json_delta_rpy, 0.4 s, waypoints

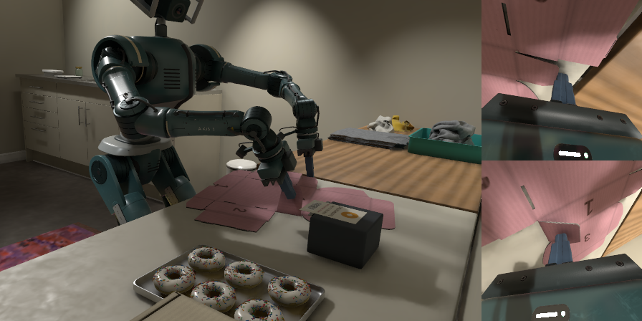R 637 -221 849, 27 47 -84, -17 88 43, 0. L 580 79 818, 18 3 -98, -19 98 -1, 0. Base. Camera 982 -1088 1157, -48 84 -24, 86 50 5

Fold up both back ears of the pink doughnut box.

{"right": {"position": {"x": -2.4, "y": 9.8, "z": -15.4}, "rotation": {"roll": -5.6, "pitch": -0.7, "yaw": 0.1}}, "left": {"position": {"x": 0.1, "y": 0.0, "z": -0.1}}, "base": {"forward": 0.6, "left": -0.6, "turn_left": 0.0}}
